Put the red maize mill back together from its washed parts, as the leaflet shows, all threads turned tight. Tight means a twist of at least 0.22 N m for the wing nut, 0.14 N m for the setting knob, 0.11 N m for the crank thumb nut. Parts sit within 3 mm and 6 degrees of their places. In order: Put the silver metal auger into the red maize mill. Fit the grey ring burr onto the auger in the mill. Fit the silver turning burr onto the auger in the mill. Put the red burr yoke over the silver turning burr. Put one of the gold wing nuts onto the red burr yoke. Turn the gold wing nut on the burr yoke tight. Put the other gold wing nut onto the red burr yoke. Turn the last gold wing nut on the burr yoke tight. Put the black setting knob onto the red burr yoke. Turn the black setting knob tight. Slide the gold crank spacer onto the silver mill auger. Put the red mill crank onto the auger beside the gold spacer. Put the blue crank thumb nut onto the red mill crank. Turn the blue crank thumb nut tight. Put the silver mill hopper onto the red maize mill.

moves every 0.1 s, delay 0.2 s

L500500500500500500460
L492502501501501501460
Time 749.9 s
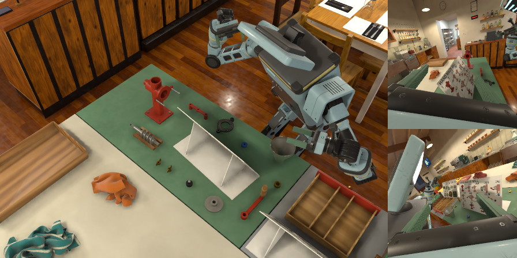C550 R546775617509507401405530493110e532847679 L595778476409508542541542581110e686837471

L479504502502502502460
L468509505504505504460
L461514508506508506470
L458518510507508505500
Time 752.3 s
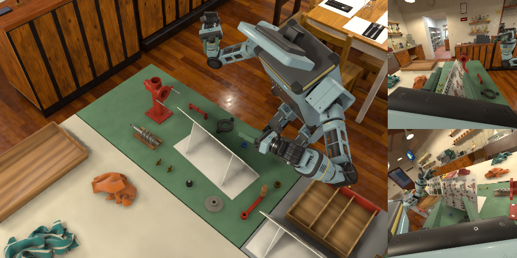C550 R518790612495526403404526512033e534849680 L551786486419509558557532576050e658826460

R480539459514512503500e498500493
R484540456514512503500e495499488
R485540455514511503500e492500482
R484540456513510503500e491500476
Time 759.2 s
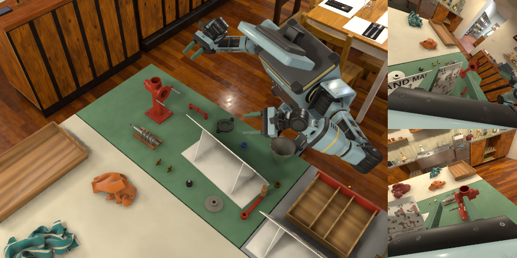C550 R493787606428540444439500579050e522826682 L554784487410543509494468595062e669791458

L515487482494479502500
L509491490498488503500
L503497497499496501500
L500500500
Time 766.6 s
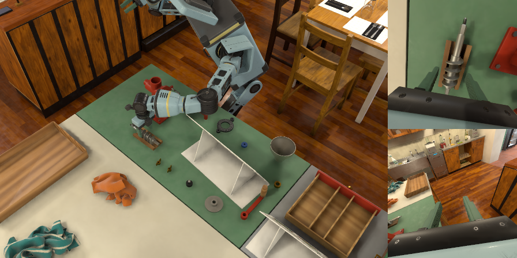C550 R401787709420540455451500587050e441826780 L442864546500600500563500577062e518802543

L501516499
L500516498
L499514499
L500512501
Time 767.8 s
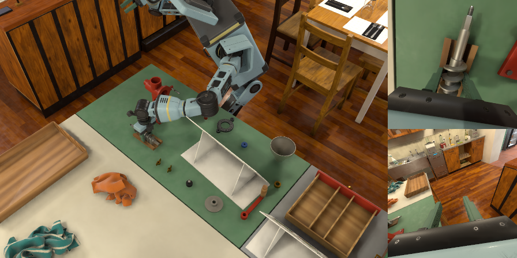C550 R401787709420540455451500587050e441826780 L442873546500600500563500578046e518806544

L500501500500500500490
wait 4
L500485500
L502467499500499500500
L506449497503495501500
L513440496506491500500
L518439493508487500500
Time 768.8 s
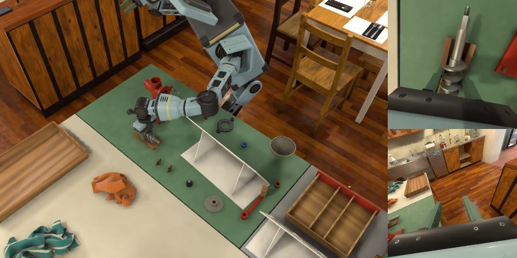C550 R401787708420541455451500587050e441826780 L443865546500600501562499579045e520801542

L520441494510485500500e521481494
L521442498511484499500e520480495
L521443504511484499500
L519449514509486500500
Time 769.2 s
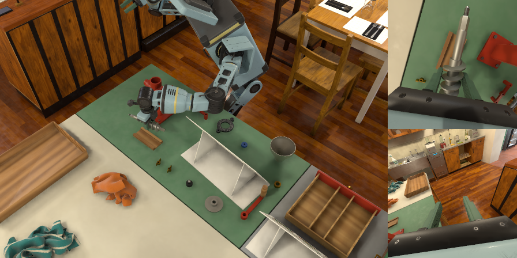C550 R401787708420540455451500587050e441826780 L451840543499599514544488589045e529793540

L518457523507490500500
L522472526
L528486524501500500500
L538501516497507501500
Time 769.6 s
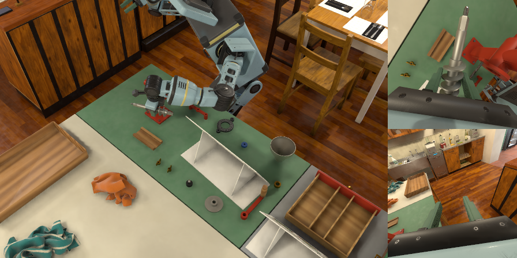C550 R401787709420540455451500587050e440826779 L459821550496597525528478593045e536790539

L546513508494513501500
L549520502490519500500
L546522499487523500500e541507500
L539521500487522501500
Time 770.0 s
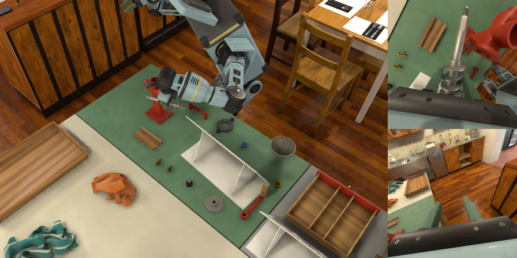C550 R401787709420540455451500587050e440826779 L476824556498598518540484590045e552794537

L529517502489518501500
L512510508493511500500
L496503512497505499500
L493499509
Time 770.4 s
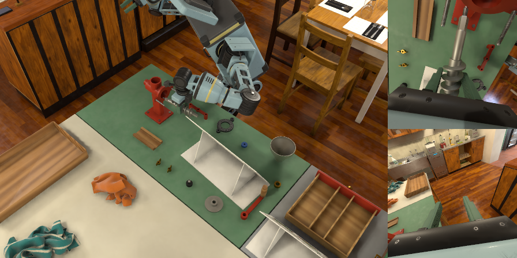C550 R401787709420540455451500587050e441826780 L491833557500600501566500575045e563796537

L497498503
hold
hold
L494498507501504501500
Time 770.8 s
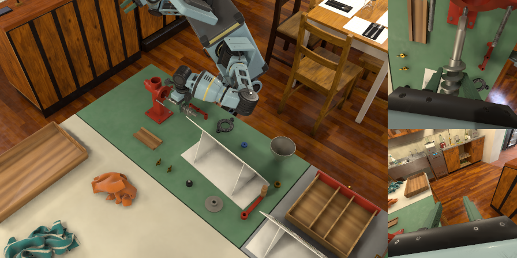C550 R401787709420541455451500587050e441826780 L489833560500600499567500574045e560796537

L487499515502507502500
L483499518501505501500
L482498518
L481497518
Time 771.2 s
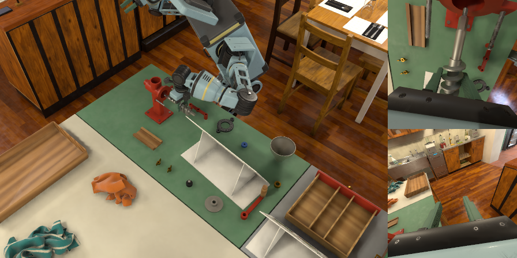C550 R401787709420541455451500587050e441826780 L486834564499600501572500570045e555795537

L481497519
L481498519
L483498517
L490498510
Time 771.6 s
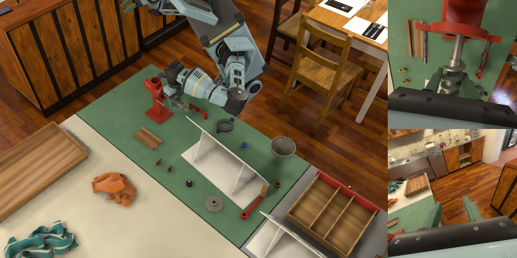C550 R401787709420541455451500587050e441826780 L477833572499600501572500569045e543793537

hold
hold
hold
L500497501
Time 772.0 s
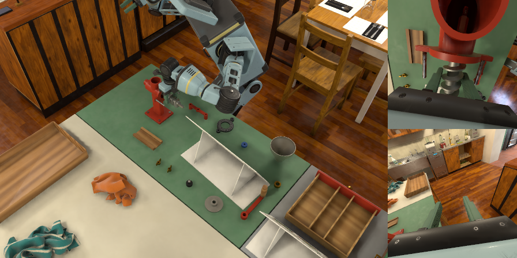C550 R401787709420540455451500587050e441826780 L473833575499600501572500569045e540793538

L498495501500499500500
L497494500499498499500e496495502
L497494501499498499500e496494501
L497495502
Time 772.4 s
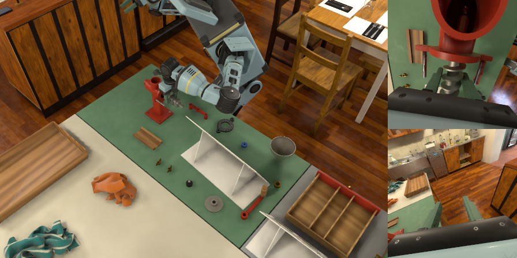C550 R401787709420541455451500587050e441826780 L473833575499600501571500570045e539792538

L497497503
L496498503
L496498504
L496498504
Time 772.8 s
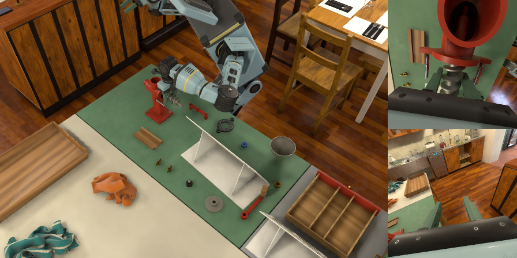C550 R401787709420541455451500587050e441826780 L472832576500600500570500571045e537791538

L497498504
L497498503
L497498503
L496498504
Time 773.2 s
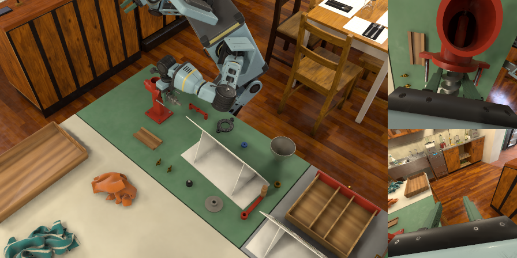C550 R401787709420541455451500587050e441826780 L470832578500600500570500571045e535791539

L495498505
L500497500
hold
hold
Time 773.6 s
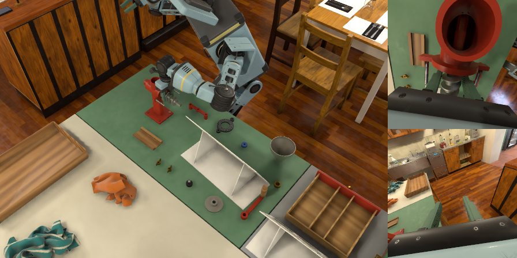C550 R401787708420541455451500587050e441826780 L469832578500600500571500571044e534791539

L501498500500500500490
hold
hold
hold
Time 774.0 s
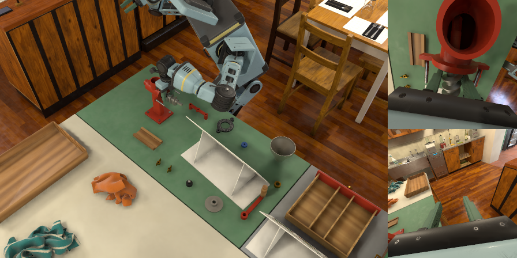C550 R401787709420540455451500587050e441826780 L470832578500600500570500571044e534791539

L501498499499499500500
hold
L499498502
L497498503
